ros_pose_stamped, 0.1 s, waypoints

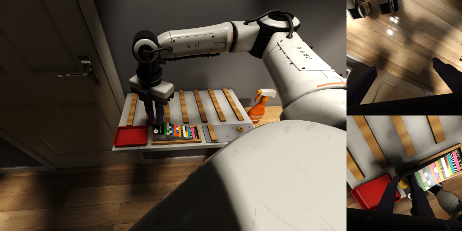R 436 -226 78, 0 0 -100, -94 -34 0, 28. L 405 245 254, 0 0 -100, 0 100 0, 128. Base. Head -40 46. Camera 131 -52 459, 53 -45 -72, -65 -76 0
right_pose: {position: {x: 0.4358, y: -0.2259, z: 0.0778}, orientation: {x: -0.819, y: 0.574, z: 0.001, w: 0.001}}
right_gripper: {position: 0.0282}
left_pose: {position: {x: 0.4053, y: 0.2454, z: 0.2545}, orientation: {x: 0.000, y: 1.000, z: 0.000, w: 0.000}}
left_gripper: {position: 0.1280}
base: {forward: 0.0000, left: 0.0000, turn_left: 0.000}
head: {pan: -0.706, tilt: 0.801}

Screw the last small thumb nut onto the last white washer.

right_pose: {position: {x: 0.4362, y: -0.2260, z: 0.0789}, orientation: {x: -0.821, y: 0.572, z: 0.001, w: 0.001}}
base: {forward: -0.0001, left: -0.0003, turn_left: 0.001}
